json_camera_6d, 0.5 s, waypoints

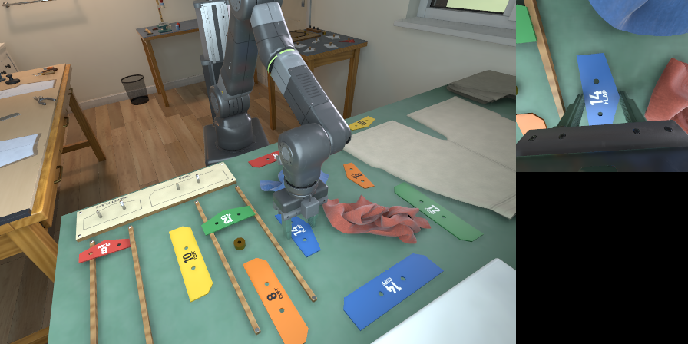R 99 130 652, 8 78 62, 89 -33 31, 57. Base. Camera 1302, -8 -79 -61
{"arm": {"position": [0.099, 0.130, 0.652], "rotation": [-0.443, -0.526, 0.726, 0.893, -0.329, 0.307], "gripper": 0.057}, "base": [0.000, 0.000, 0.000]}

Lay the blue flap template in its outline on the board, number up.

{"arm": {"position": [0.091, 0.109, 0.637], "rotation": [-0.480, -0.510, 0.714, 0.874, -0.351, 0.337], "gripper": 0.049}, "base": [0.000, 0.000, 0.000]}
